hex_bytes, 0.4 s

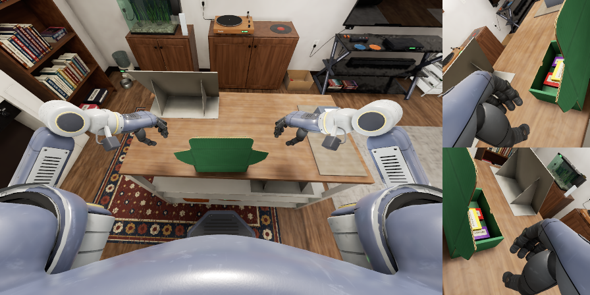R 220 432 297, -12 99 3, -68 -11 73, 30, tips 15 24 125, 21 69 126, 4 69 125, -12 70 122, -28 72 109. L -220 431 296, 12 99 3, -67 10 -73, 29, tips 15 -25 124, 21 -69 125, 4 -69 125, -12 -70 122, -28 -72 109. Base. Head 0 60. Camera 1485, 0 86 51, 100 0 0

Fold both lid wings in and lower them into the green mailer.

9EB74193A86B7C1B07C978138777E88007BE7F68007EC7FA8007DB7FF7FE7D57FF9EF8B393D77D7D951CCAF80E7827F28008487F180081F80080082280180C829800800800800800800
